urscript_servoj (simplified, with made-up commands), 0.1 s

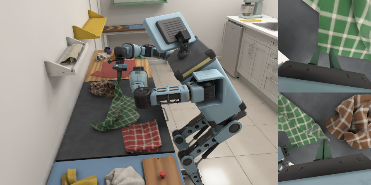R joints 121 51 -74 100 96 -88 8, 556 -232 913, 12 26 -96, 66 -74 -12, 2. L joints 118 2 -85 98 -95 95 -41, 415 -73 825, 0 0 -100, 69 -72 0, 30. Torso joints 305. Base. Camera 478 1302 1600, -4 -88 -46, -100 6 -4
right: servoj([2.1195, 0.8892, -1.3003, 1.7443, 1.6739, -1.5304, 0.1471])
right: rq_move(251)
left: servoj([2.0525, 0.0377, -1.4856, 1.7072, -1.6642, 1.6631, -0.7133])
left: rq_move(187)
set_torso([0.305])
set_base([0.000, 0.000, 0.0000])

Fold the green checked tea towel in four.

right: rq_move(255)
left: servoj([2.0407, 0.0355, -1.4937, 1.7057, -1.6766, 1.6504, -0.7063])
